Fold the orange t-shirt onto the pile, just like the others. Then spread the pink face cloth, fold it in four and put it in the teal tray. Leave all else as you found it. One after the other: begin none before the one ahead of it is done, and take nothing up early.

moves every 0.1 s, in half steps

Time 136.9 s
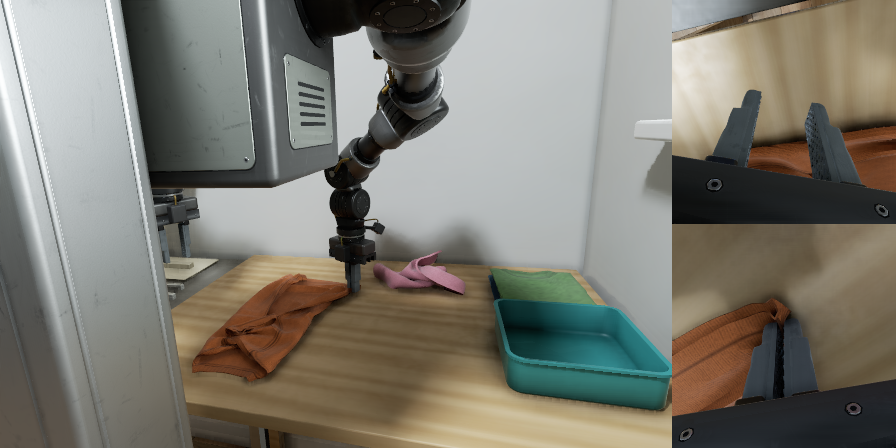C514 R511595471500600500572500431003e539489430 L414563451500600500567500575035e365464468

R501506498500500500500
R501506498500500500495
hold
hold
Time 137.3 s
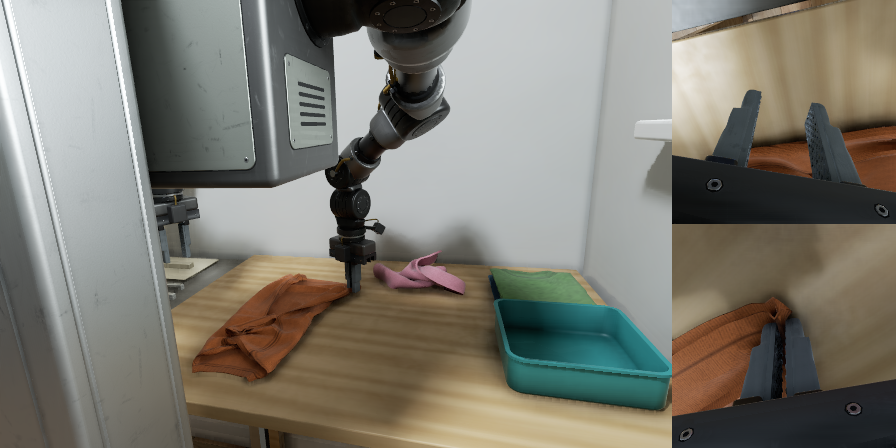C514 R511595471500600501572501431003e540489430 L414563451500600500567500575035e365464468

hold
hold
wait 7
R502502501498498499500
R502500504498496499500
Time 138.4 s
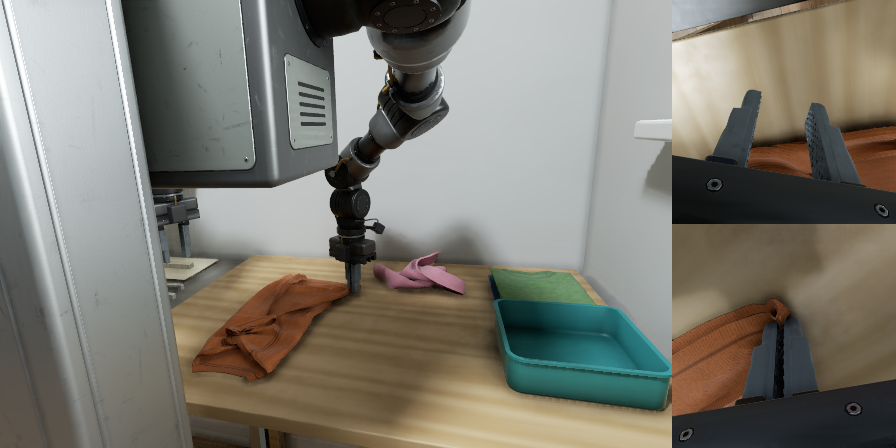C514 R511595471500600500573500432003e540489430 L414563451500600500567500575035e365464468

R503498507501494498500
R503494507503492500500
R503492507502492501500
R501490508500492500500
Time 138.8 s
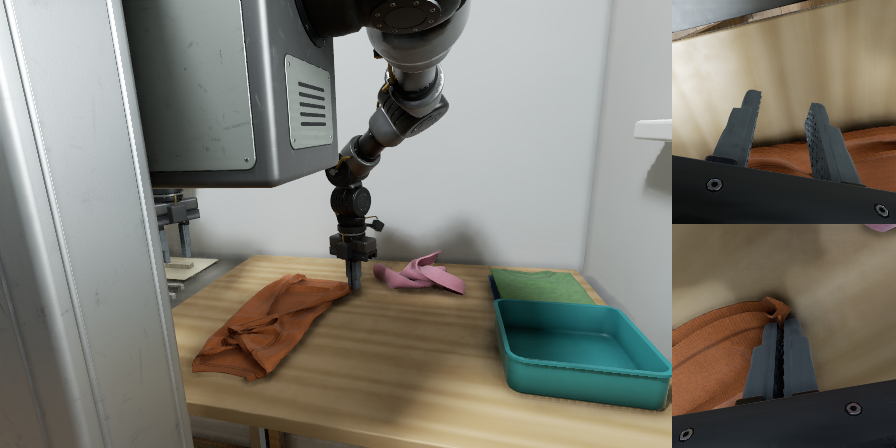C514 R512594472500600501577500436003e540488430 L414563451500600500567500575035e365464468

R501490508501492498500
R500492507501492498500
R500490507501492498500 L500500500
R500490510503490500500
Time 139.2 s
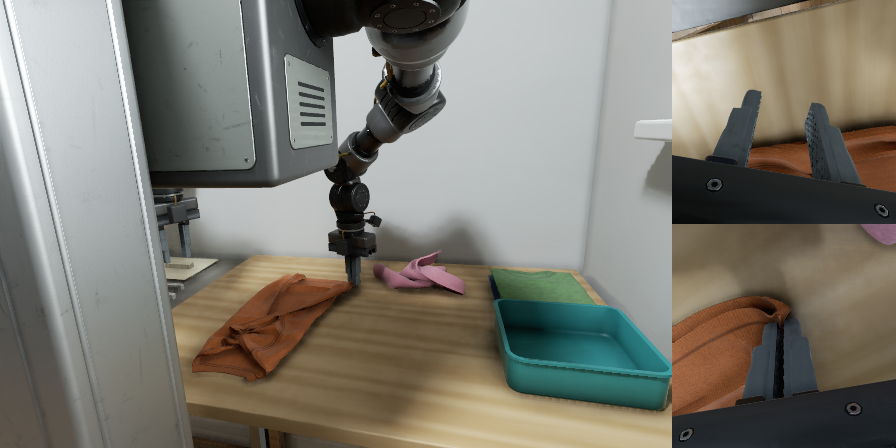C514 R512592474501600502581500441003e538486431 L414563451500600500567500575035e365464468

R500488510503490500500
R499488509501490498500
R496488509502490497500
R495486511502490497500
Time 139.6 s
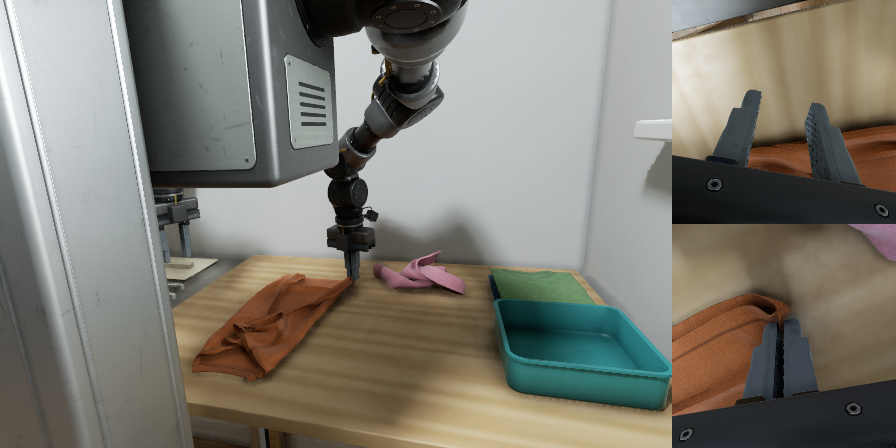C514 R511589476503600504585500448003e538484432 L414563451500600500567500575035e365464468

R492484511502490497500
R490486510501490496500
R490488510501490496500
R489490512502490497500
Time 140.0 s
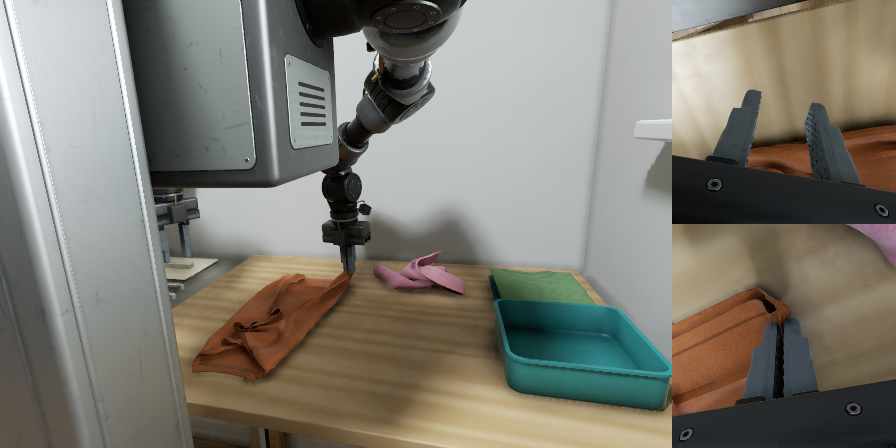C514 R509586479505600505589498454003e534482433 L414563451500600500567500575035e365464468

R485494511503490495500
R483496510503490495500
R481498509502490494500
R479498509502492494500
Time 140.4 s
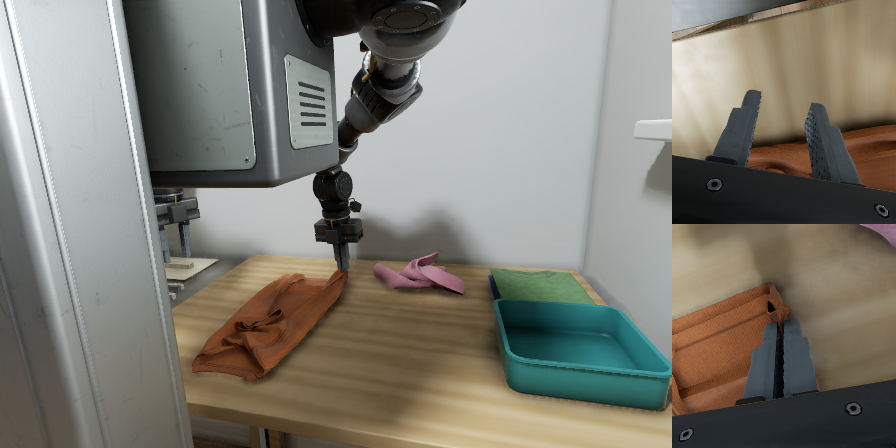C514 R505585481508599508592495461003e528481434 L414563451500600500567500575035e365464468

R476500510503492492500e466512500
R477500511503492492500e468514497
R477502508503492495500e471510499
R480502508502494497500e475510497
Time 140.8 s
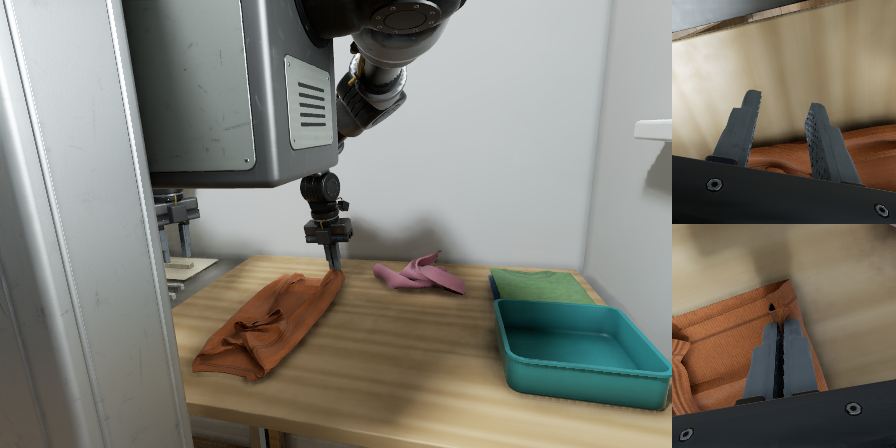C514 R500586483512599510594492466003e521483434 L414563451500600500567500575035e365464468

R481506506502494497500e475516497
R482508504502496497500e475516497
R485512504502496497500
R486514502502496497500
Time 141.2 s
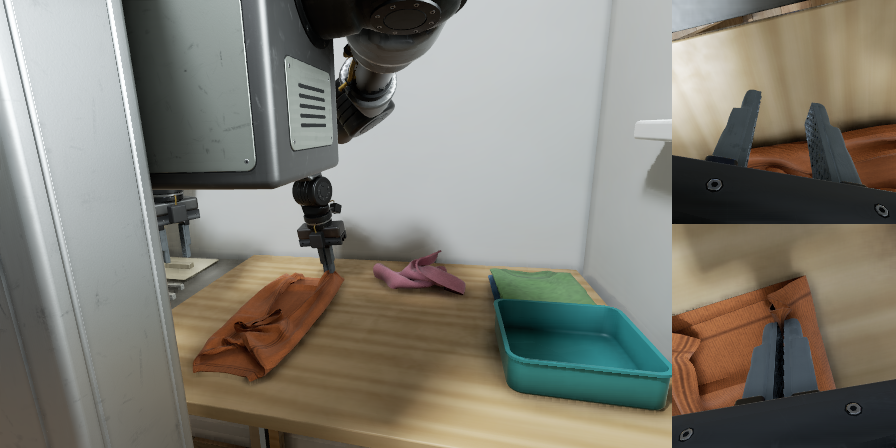C514 R496588484514598512594490469003e516487433 L414563451500600500567500575035e365464468

R486514502502496497500
R489512502501496498500
hold
R500502500
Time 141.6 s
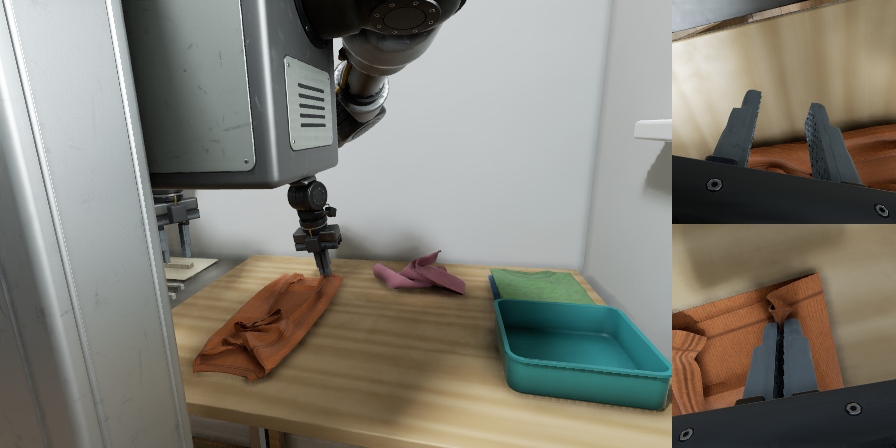C514 R494590485515598513595489470003e512489432 L414563451500600500567500575035e365464468

hold
hold
R498502499502500501500e506508499
R496504499503500502500e514510498
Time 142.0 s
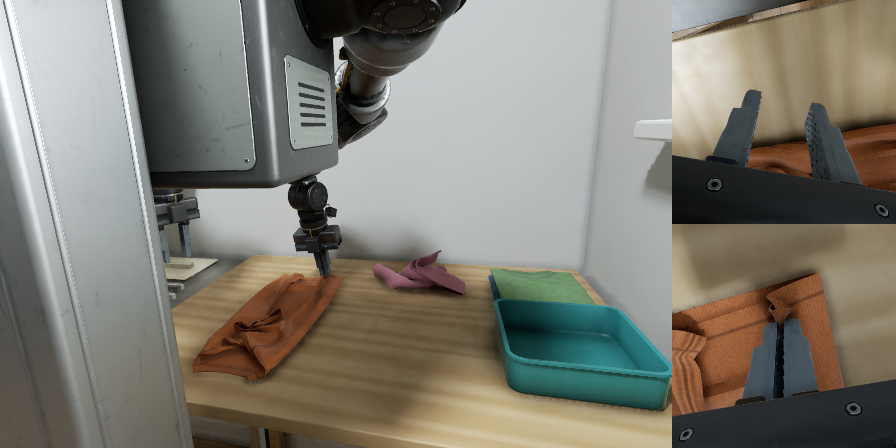C514 R494590485514598514595490470003e513490432 L414563451500600500567500575035e365464468

R497504500505498503500e522508501
R496504502504498505500e520506499
R497504500505500506500
R496504499505500506500
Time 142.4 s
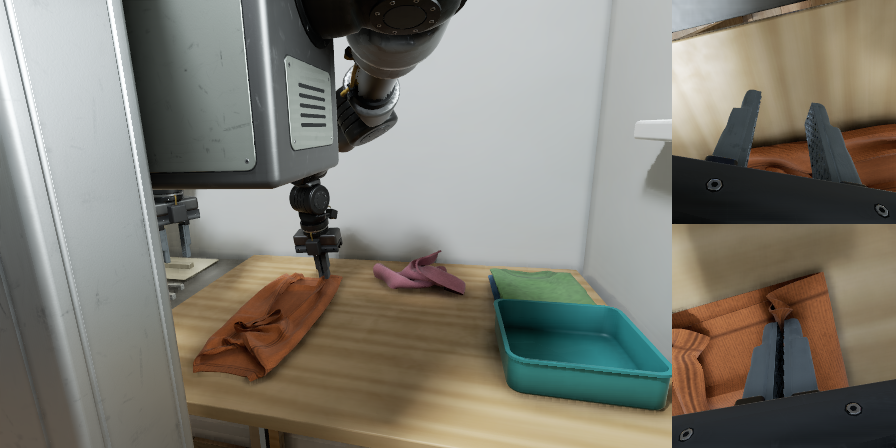C514 R493591485511598517595495470003e517491432 L414563451500600500567500575035e365464468

R497504500505498506500
R494504501505498503500
R497504500505498503500
R497504500504500505510
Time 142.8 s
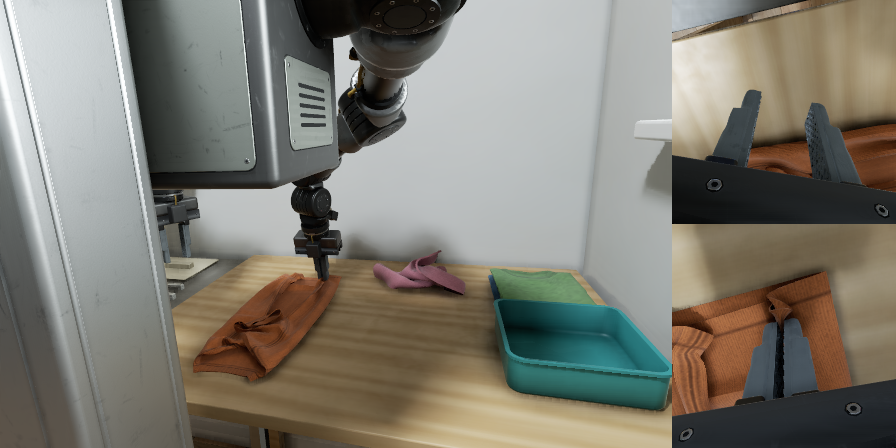C514 R493592485508597521596499471003e521491432 L414563451500600500567500575035e365464468

R494502501502500504509
R492502501500500500518
R490500503
R489500502500500500512
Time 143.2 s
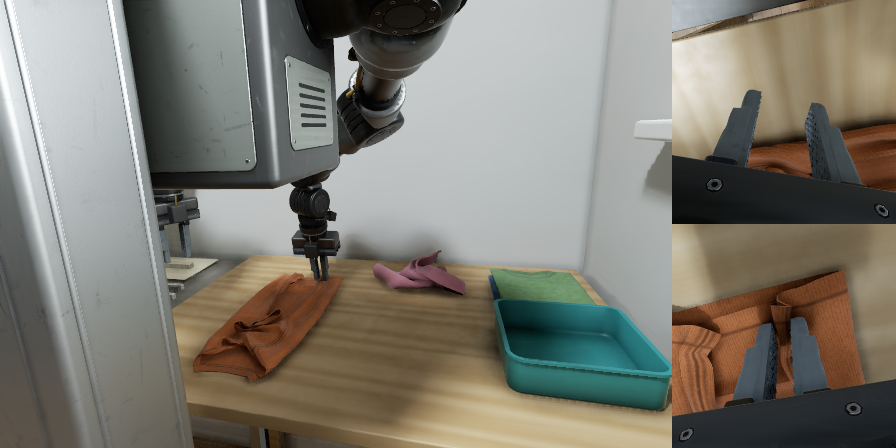C514 R491592486507597521596500471019e520492432 L414563451500600500567500575035e365464468

R490500503
R492498501500500500503
R492498501
R490498503500500500503
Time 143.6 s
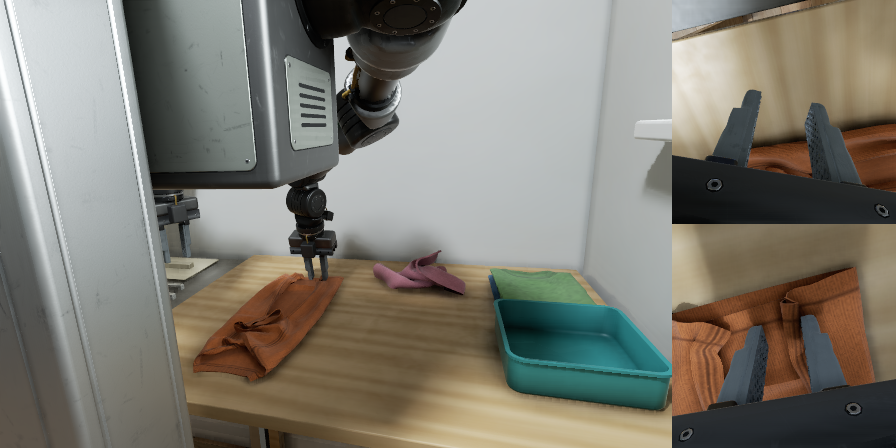C514 R489592486507597521596500471030e518492431 L414563451500600500567500575035e365464468

R490496503
R492496501
R493496503
R493496503
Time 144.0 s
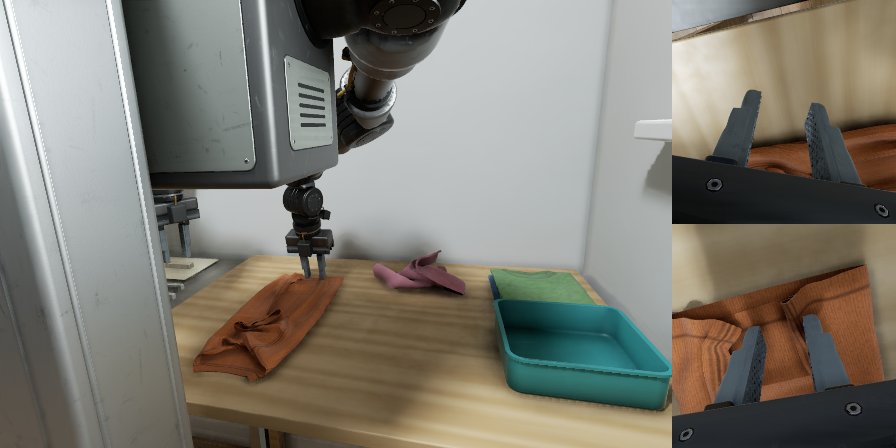C514 R487591487507598521596500471030e516492431 L414563451500600500567500575035e365464468

R492494501
R492494501
R490496503
R490498503
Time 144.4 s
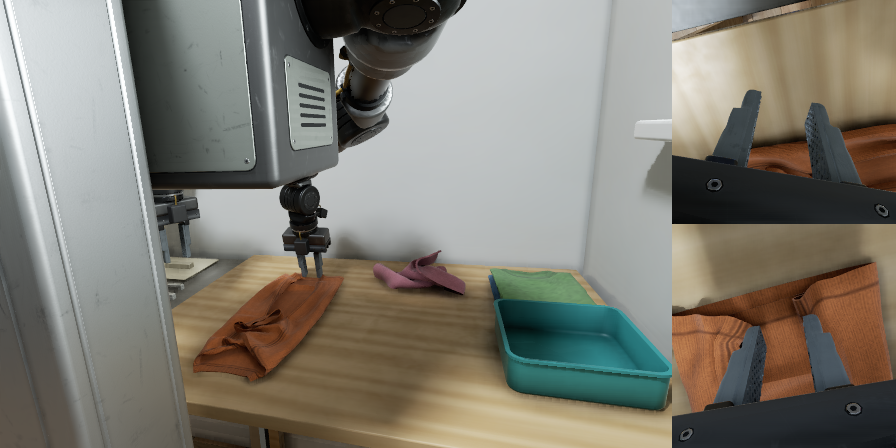C514 R485590487507598521596500471030e513492431 L414563451500600500567500575035e365464468

R493502503
R493504503
R492506501
R494506501
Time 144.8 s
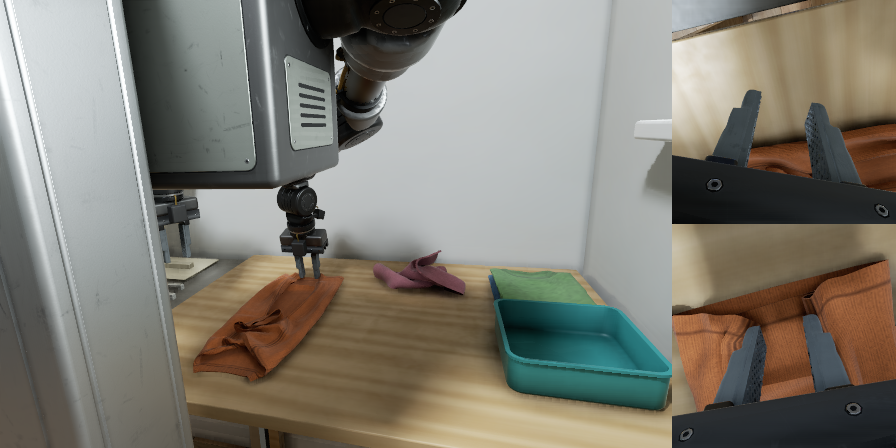C514 R483592488507598521596500471030e510493431 L414563451500600500567500575035e365464468

R494506501
R494506501
R494508501
R497506500
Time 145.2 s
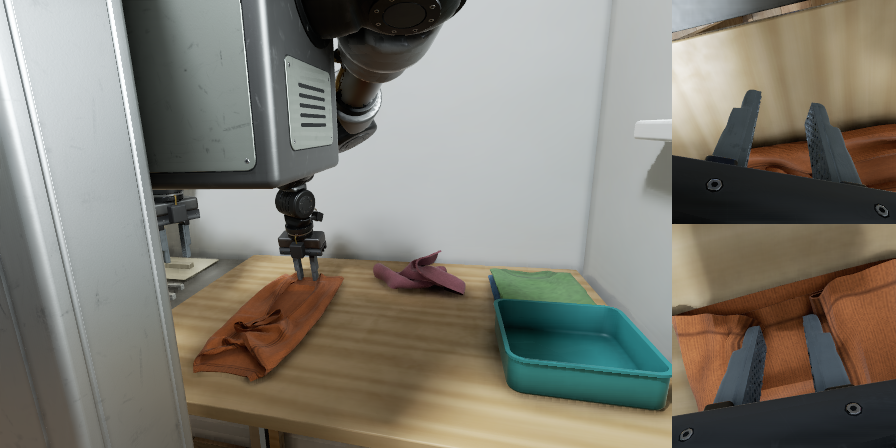C514 R482593488507598521596500471030e508494430 L414563451500600500567500575035e365464468

R500492497e512502501
R502478497
R506470495
R506468492
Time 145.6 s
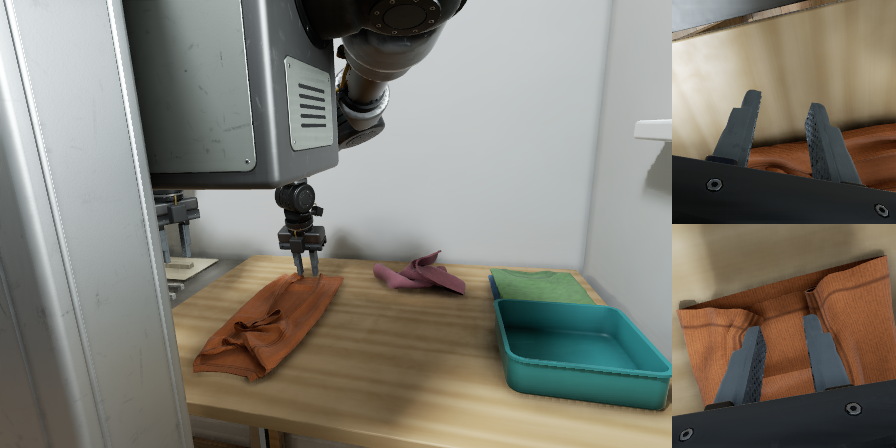C514 R483588487507597521596500471030e512492431 L414563451500600500567500575035e365464468

R509470491500502500500
R510472490499504502503
R510474493498508503500
R514474490498514503504
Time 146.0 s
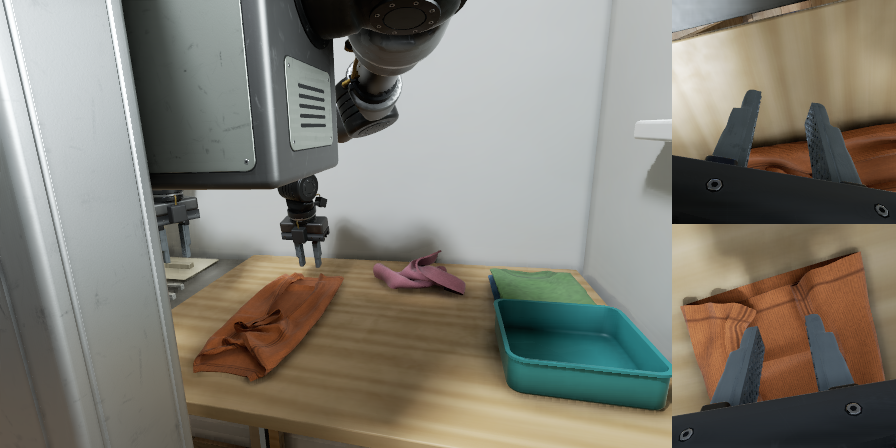C514 R485582485507598520594501466034e519488433 L414563451500600500567500575035e365464468

R515476489498516503500
R517474490498516503500
R517474490497516505500
R521476488495516504500
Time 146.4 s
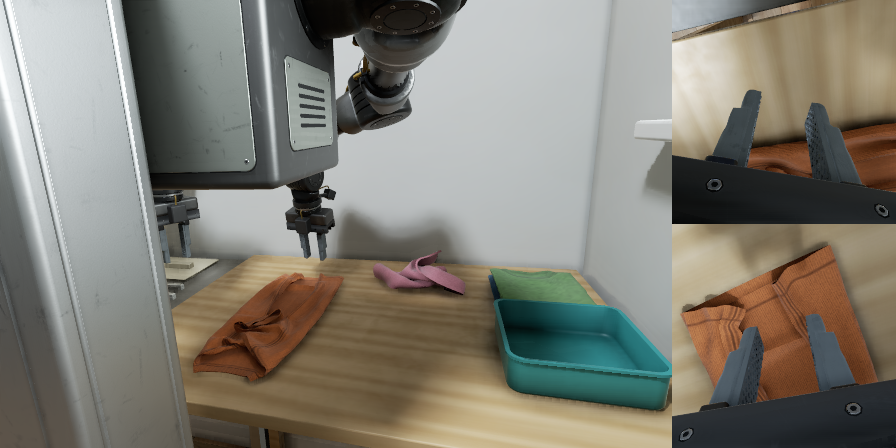C514 R489576483506598518589503455034e525485433 L414563451500600500567500575035e365464468

R522478486495516504503
R523480489498516503500
R524480487498516503500
R524482487497516505500
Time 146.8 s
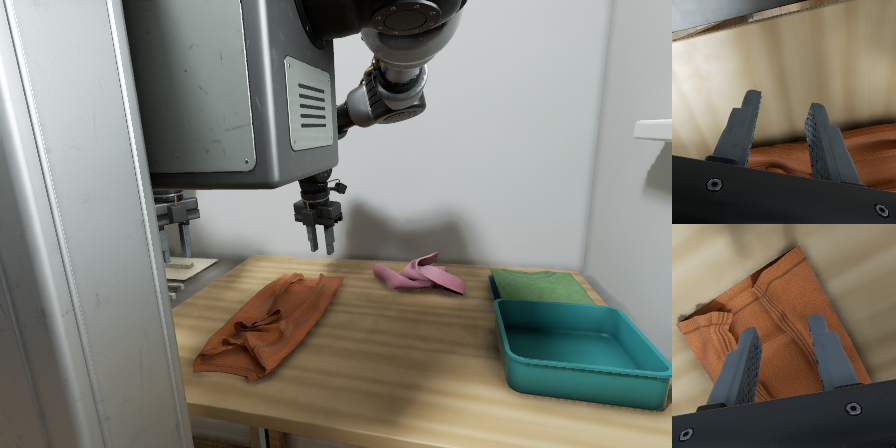C514 R494572480505599515583504444037e532483433 L414563451500600500567500575035e365464468

R525484489498516503500e527484500
R525488489496516502500e523480499
R525490489496514502500e524486497
R524492490498514503503e528492495
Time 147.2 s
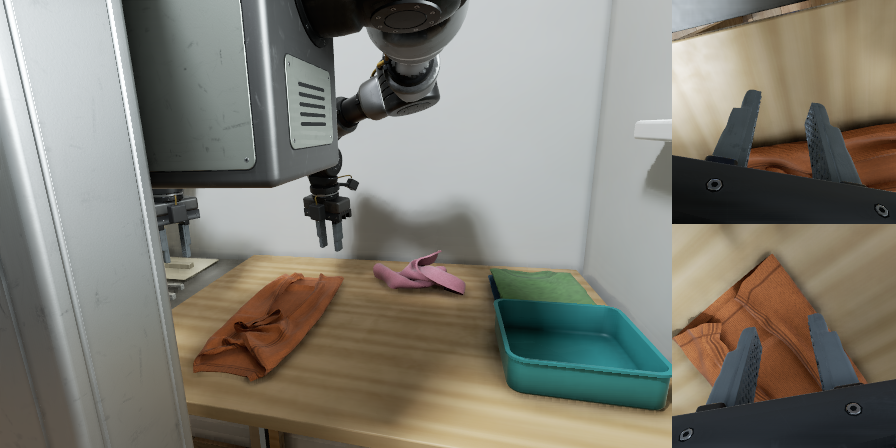C514 R499569478505599512576504435037e538480433 L414563451500600500567500575035e365464468

R524494490498512503500
R524496490498510503500
R523498492498510503500
R519498494498510503500
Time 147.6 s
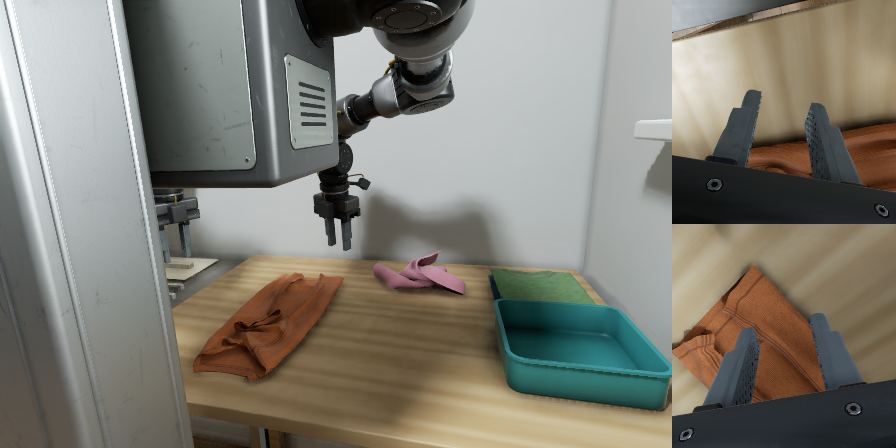C514 R504569476503599510570505429040e544479431 L414563451500600500567500575035e365464468

R512498496
hold
hold
L511500491500502500500
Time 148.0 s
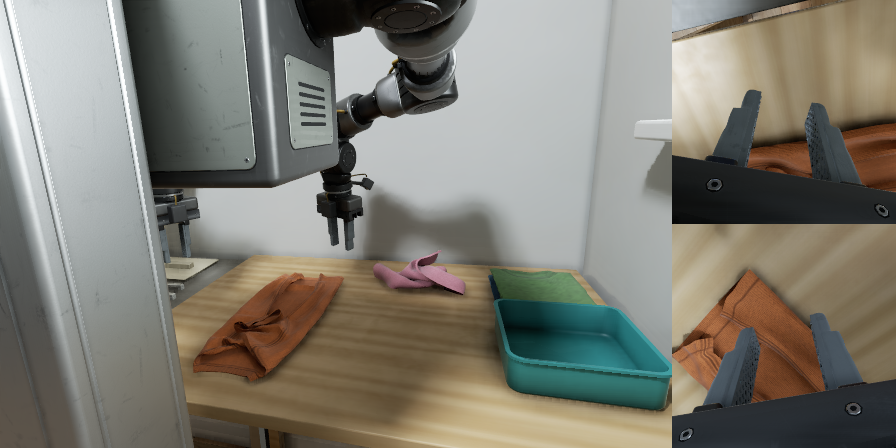C514 R505568476503599510569505428040e546479431 L415563451500600500567500575035e365464468

L524500483500504500500
L531502478500504500500
L532504476500504500500
L533504474500506500500
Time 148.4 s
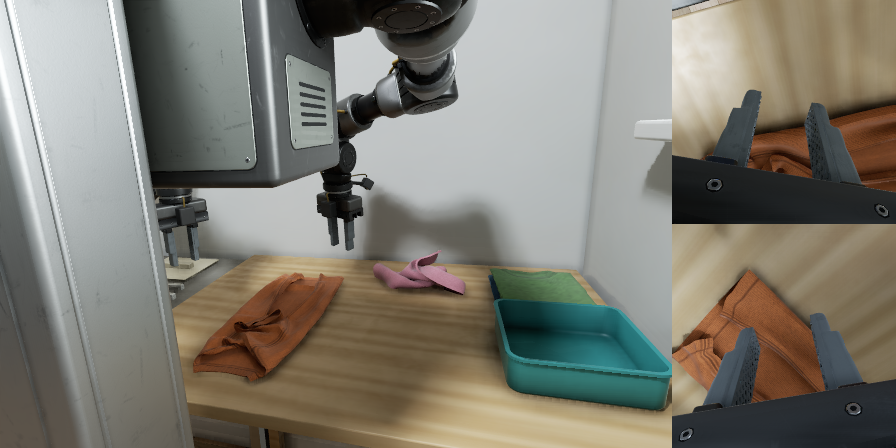C514 R505568476503599510569505428040e545479431 L421564446500600500569500572035e373466471

L536504474500506500500e561502511
L539506473500506500500
L540508472500506500497
L542510471500506500500
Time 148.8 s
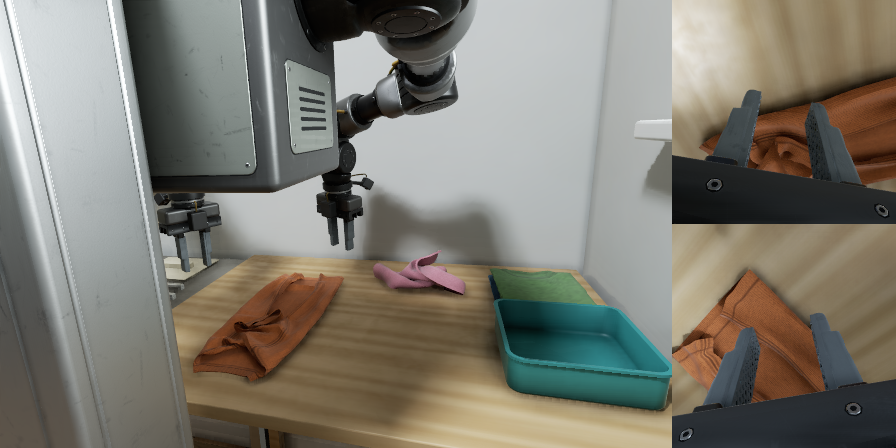C514 R505568476503599510569505428040e546480431 L430566440500600500573500569033e386467473

L544512470500508500500
L544514470500508500500
L544516472500508500500
L544516472500508500500
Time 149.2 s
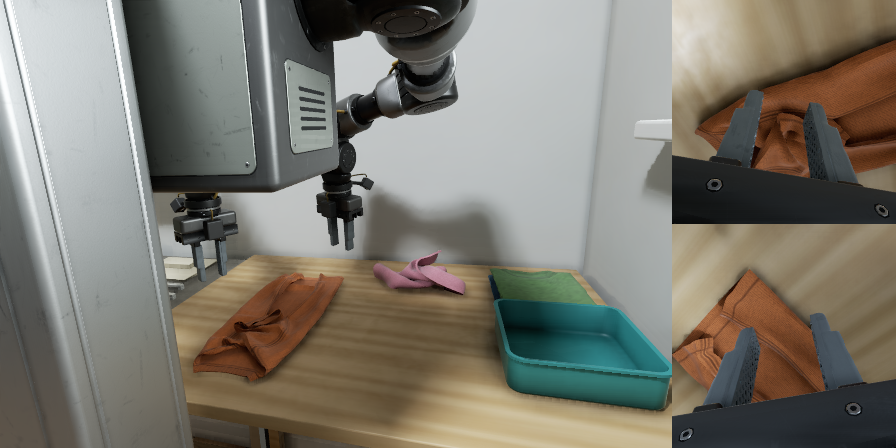C514 R505568476503599510569505428040e546480431 L440569433500600500577500564032e401472473

L547516472500508500500
L546518474500506500500
L546518474500506500500
L547518475500506500500
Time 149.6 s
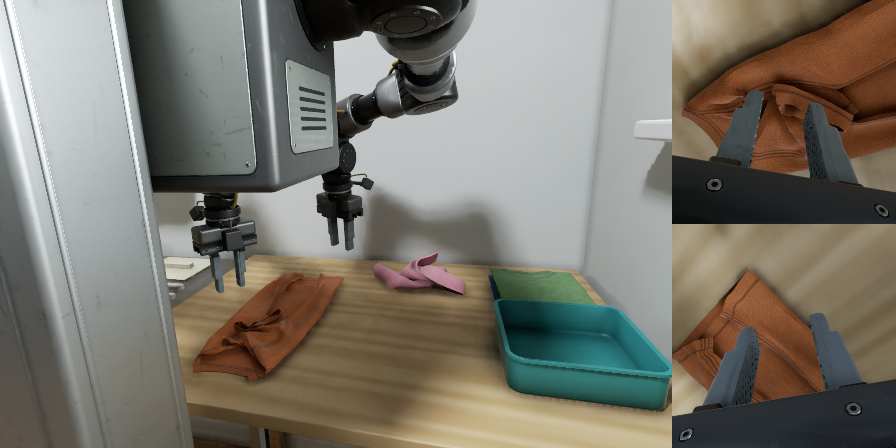C514 R505568476503599510569505428040e546480431 L450573427499600500580500560032e415477470

L546520476500506500500e557516482
L549522476500506500500
L550524474
L546526476500504497500
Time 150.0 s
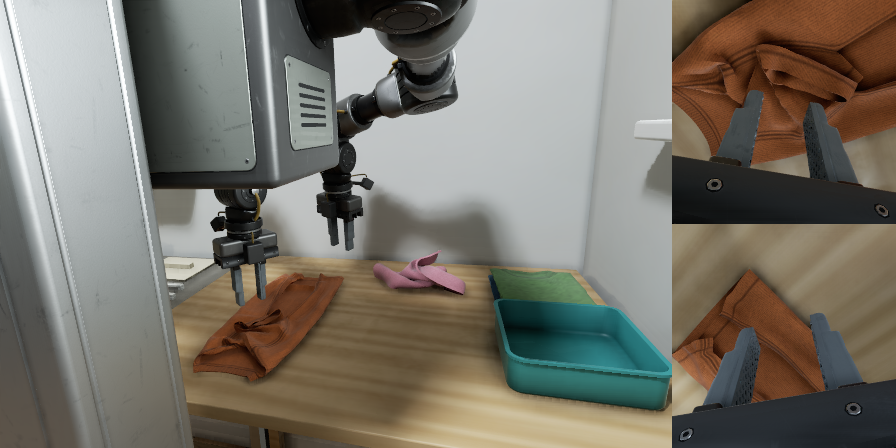C514 R505568476503599510569505428040e545479431 L461578422499600500582501557032e427481466

L541528480500504497500
L532528486500504500500
L521530491
L510530497
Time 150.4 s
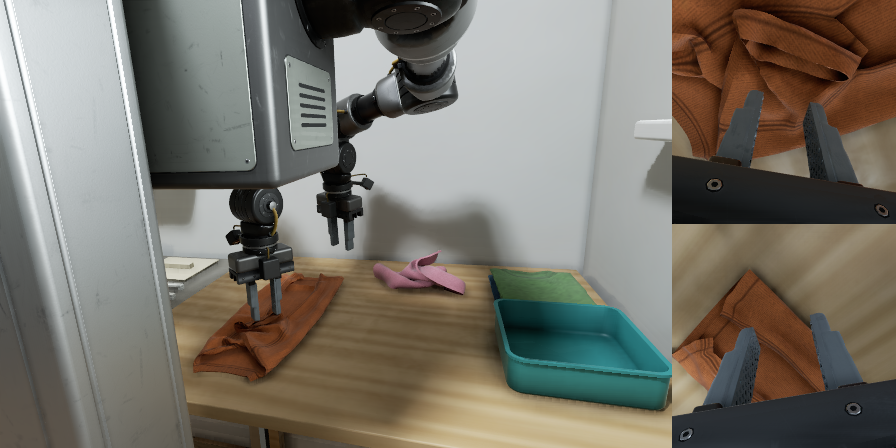C514 R505568476503599510569505428040e545479431 L467585419499600500583501555032e433487462

L503530500501502498500
L498532503
L495532504
L495520507
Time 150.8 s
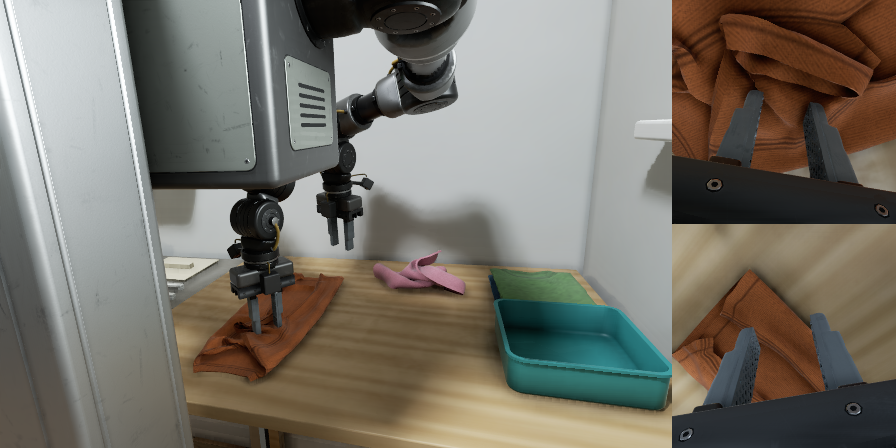C514 R505568476503599510569505428040e545479431 L466591420500600500584500555032e432493461

L493506510500500500497
L493500510
L493500510
L493500510
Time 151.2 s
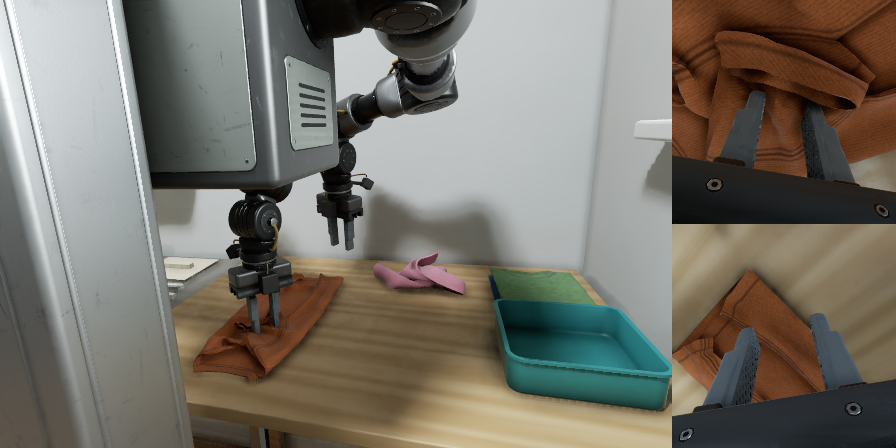C514 R505568476503599510569505428040e545479431 L465592422500600500584500555029e430493462

L493498510
L493496510
L493496510
L493494510500500500503
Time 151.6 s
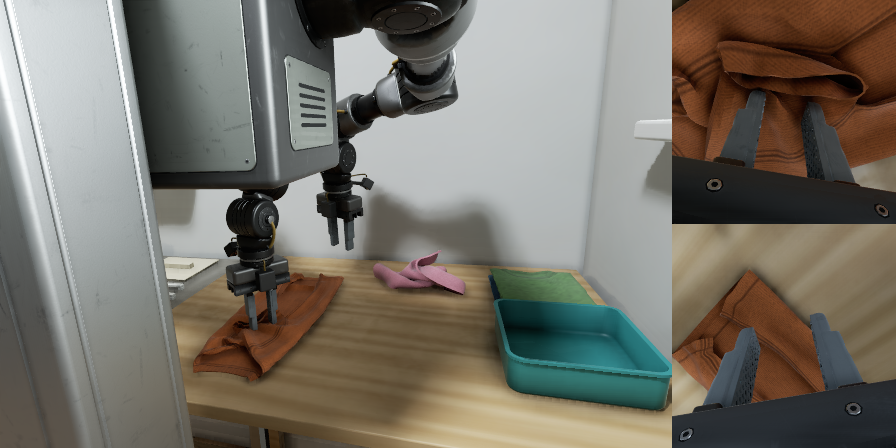C514 R505568476503599510569505428040e545479431 L464591424500600500584500555029e427492463

L495494511e495486507
L495494511
L493496510
L493496510
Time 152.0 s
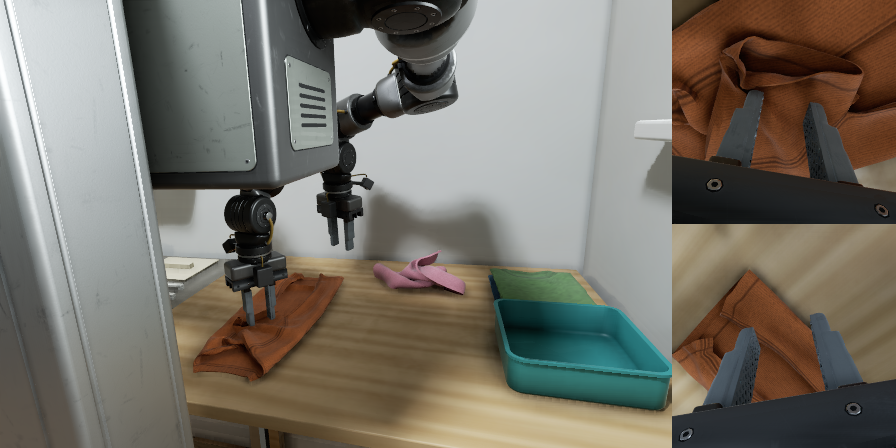C514 R505568476503599510569505428040e545479431 L462590427500600500584500555032e426490464

L493496510
L493496510
L493498510
L493500510
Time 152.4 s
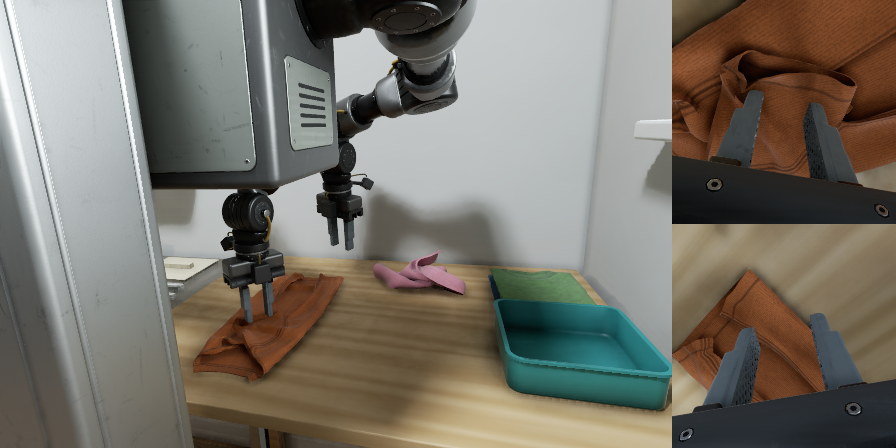C514 R505568476503599510569505428040e545479431 L461589429500600500584500555032e423489465

L493500510
L493502510
L493504510
L493506510
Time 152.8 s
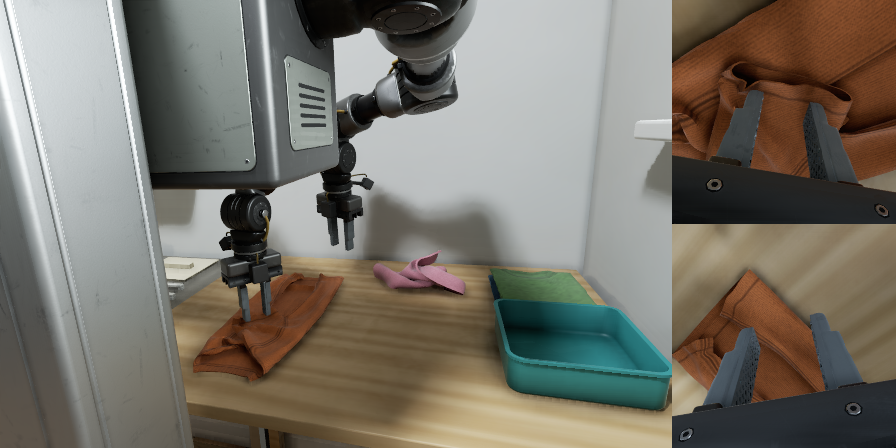C514 R505568476503599510569505428040e545479431 L459590431500600500584500555032e421489466

L494506508
L495508507
L497510508
L497510505
